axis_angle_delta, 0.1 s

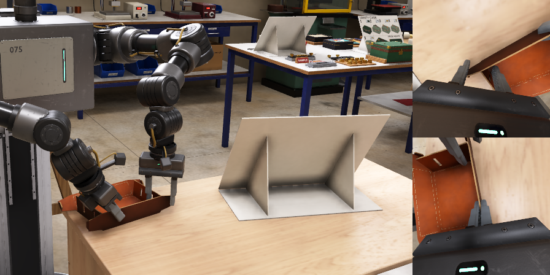R 588 7 882, -5 57 -82, 100 7 -1, 2. L 578 137 888, 0 0 -100, -66 -75 0, 50. Base. Camera 1668 -598 1514, -74 59 -32, 61 79 6

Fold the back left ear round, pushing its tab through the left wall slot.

right position: 0.0 0.0 -0.1; rotation: -0.17 -0.98 0.07 0.2; gripper: 0.1
left position: -0.3 0.3 -0.7; rotation: 0.00 0.00 1.00 8.0; gripper: 4.2
base: 0.0 0.0 0.0
